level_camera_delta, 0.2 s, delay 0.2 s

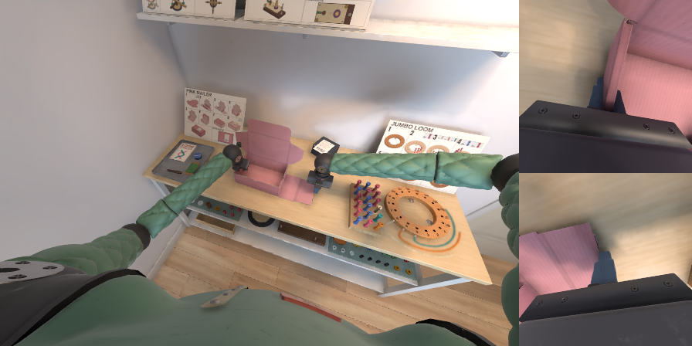R 291 777 516, 6 100 -2, 92 -6 -39, 0. L -97 775 670, 15 91 38, 93 0 -37, 9. Head 8 50. Camera 800, 0 77 63, 100 0 0

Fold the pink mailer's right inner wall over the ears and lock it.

R476461507519500512501 L502507500502499498498
